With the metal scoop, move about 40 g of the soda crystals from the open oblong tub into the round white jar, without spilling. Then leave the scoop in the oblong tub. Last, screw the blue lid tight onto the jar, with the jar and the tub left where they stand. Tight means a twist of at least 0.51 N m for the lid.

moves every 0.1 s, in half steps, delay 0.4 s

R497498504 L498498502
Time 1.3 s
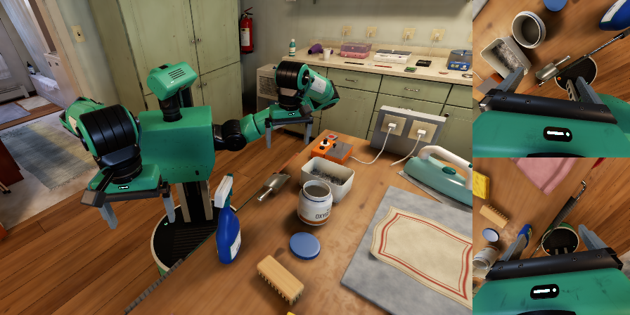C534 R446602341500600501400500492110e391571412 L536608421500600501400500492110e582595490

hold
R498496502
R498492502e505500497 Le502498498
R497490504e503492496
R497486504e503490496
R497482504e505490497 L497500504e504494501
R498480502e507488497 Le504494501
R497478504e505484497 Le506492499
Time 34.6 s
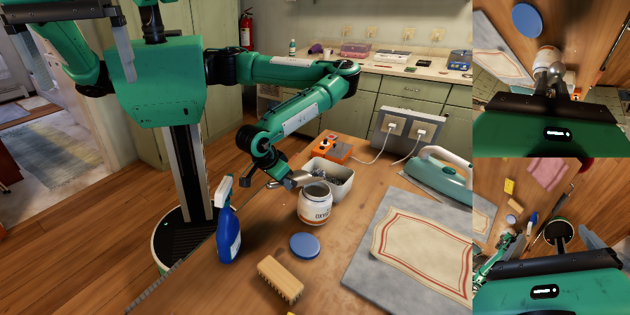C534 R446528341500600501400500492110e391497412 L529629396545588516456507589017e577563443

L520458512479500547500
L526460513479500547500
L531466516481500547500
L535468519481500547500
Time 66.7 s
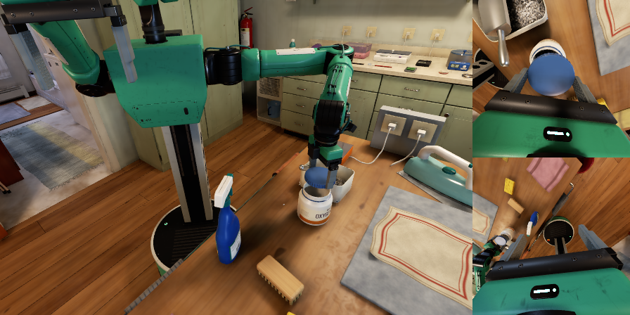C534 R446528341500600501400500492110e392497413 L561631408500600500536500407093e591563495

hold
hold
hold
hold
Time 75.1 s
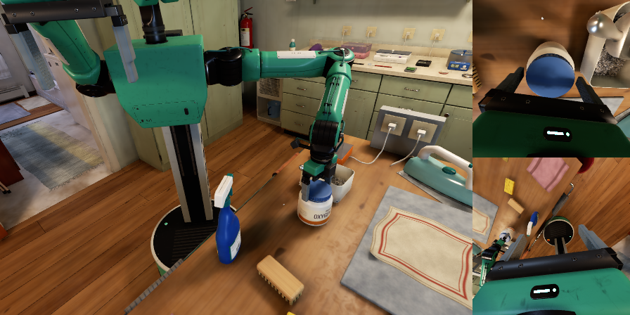C534 R446528341500600501400500492110e391497413 L559646408500600500579500561110e591566493

L495422503
L495442503
L498470502
hold
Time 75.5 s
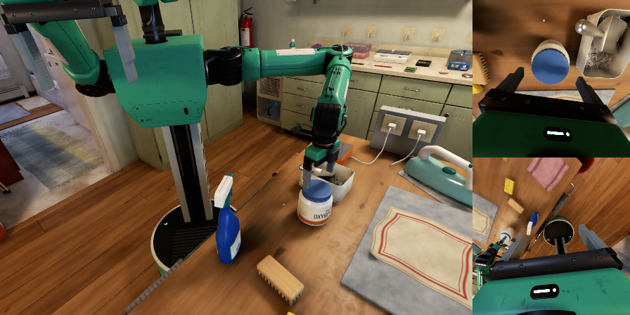C534 R447528341499600501400500492110e392497413 L559629408500600499579500561110e591564496

hold
hold
hold
hold
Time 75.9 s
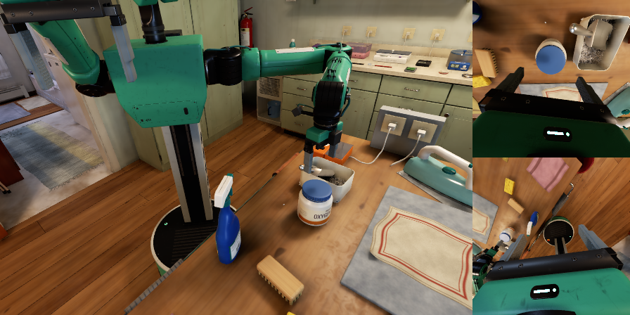C534 R446528341500600501400500492110e392497413 L559619408500600499579500561110e591563496

hold
hold
hold
hold
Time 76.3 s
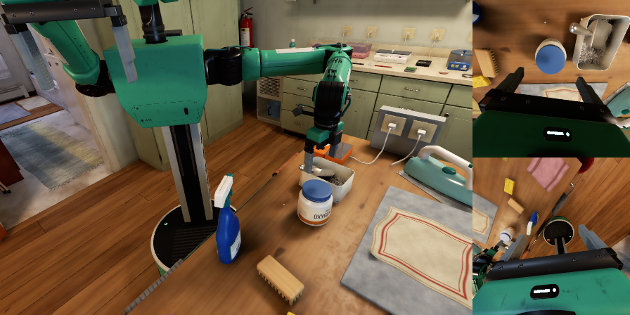C534 R446528341500600501400500492110e392497413 L559619408500600500579500561110e591563496

hold
hold
hold
hold
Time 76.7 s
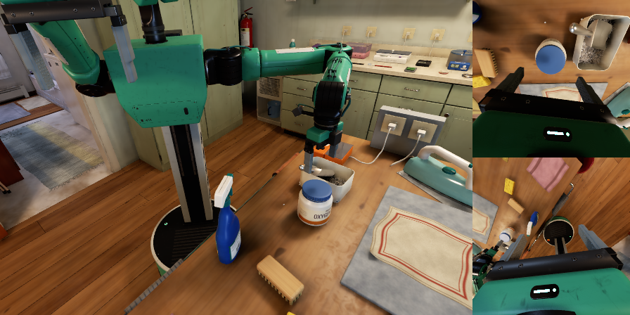C534 R446528341500600501400500492110e392497413 L559619408500600500579500561110e591563496

hold
hold
hold
hold
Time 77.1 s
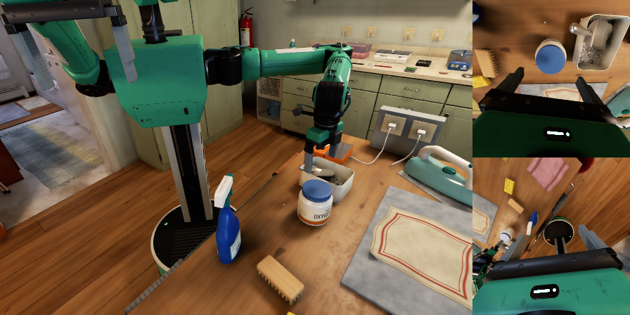C534 R446528341500600501400500492110e392497413 L559619408500600500579500561110e591563496

done
